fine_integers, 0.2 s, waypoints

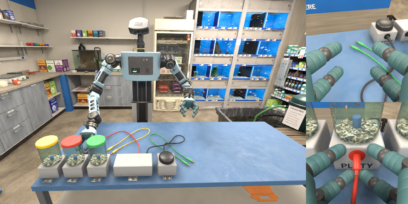R 679 -279 918, 94 0 -33, 0 -100 0, 24, tips 19 -20 131, 19 20 131, -19 9 128, -19 -10 129. L 503 309 1041, 93 -19 -33, -20 -98 0, 36, tips 19 26 131, 19 -26 131, -19 -26 131, -19 26 131. Base. Camera 1286 51 1411, -93 4 -35, 4 100 1
67906,-27851,91817,25663,65,18113,2411,1857,-2043,13085,1857,1987,13118,-1857,907,12845,-1857,-1036,12873,50323,30915,104096,24528,-2540,17482,3595,1856,2605,13097,1857,-2610,13085,-1857,-2635,13117,-1857,2622,13121,0,0,0

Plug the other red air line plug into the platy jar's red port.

67614,-27840,91831,25662,58,18127,2941,1857,-2443,13085,1857,2487,13118,-1857,507,12645,-1857,-636,12673,50801,30152,104118,24487,-2639,17432,3577,1856,2556,13094,1857,-2567,13080,-1857,-2685,13107,-1857,2629,13119,-15,1,-2
